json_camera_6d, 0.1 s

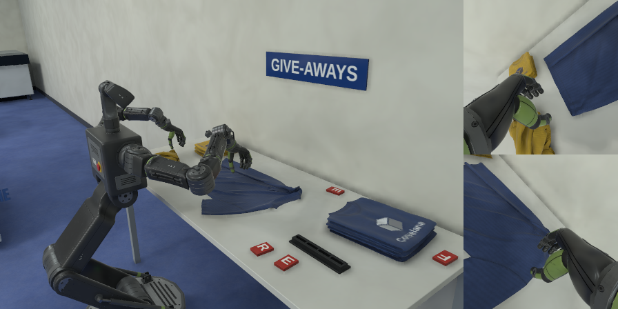R 27 61 1719, 5 94 35, 68 -29 67, 45, tips 15 17 125, 21 77 126, 4 77 125, -13 78 121, -28 79 109. L -307 -49 2138, 4 94 33, -78 24 -57, 49, tips 15 -15 124, 21 -79 125, 4 -79 125, -13 -80 122, -28 -81 110. Base. Camera 828, -3 -94 -34
{"right": {"position": [0.027, 0.061, 1.719], "rotation": [-0.729, -0.204, 0.654, 0.683, -0.285, 0.672], "gripper": 0.045, "thumb": [0.015, 0.017, 0.125], "index": [0.021, 0.077, 0.126], "middle": [0.004, 0.077, 0.125], "ring": [-0.013, 0.078, 0.121], "little": [-0.028, 0.079, 0.109]}, "left": {"position": [-0.307, -0.049, 2.138], "rotation": [0.620, 0.238, -0.748, -0.784, 0.237, -0.574], "gripper": 0.049, "thumb": [0.015, -0.015, 0.124], "index": [0.021, -0.079, 0.125], "middle": [0.004, -0.079, 0.125], "ring": [-0.013, -0.080, 0.122], "little": [-0.028, -0.081, 0.110]}, "base": [0.000, 0.000, 0.000]}

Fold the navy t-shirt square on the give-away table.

{"right": {"position": [0.028, 0.062, 1.720], "rotation": [-0.728, -0.204, 0.654, 0.684, -0.284, 0.672], "gripper": 0.045, "thumb": [0.015, 0.017, 0.125], "index": [0.021, 0.077, 0.126], "middle": [0.004, 0.076, 0.125], "ring": [-0.013, 0.078, 0.121], "little": [-0.028, 0.079, 0.109]}, "left": {"position": [-0.306, -0.049, 2.138], "rotation": [0.620, 0.239, -0.748, -0.784, 0.236, -0.574], "gripper": 0.049, "thumb": [0.015, -0.015, 0.124], "index": [0.021, -0.079, 0.125], "middle": [0.004, -0.079, 0.125], "ring": [-0.013, -0.080, 0.122], "little": [-0.028, -0.082, 0.110]}, "base": [-0.020, -0.006, 0.010]}
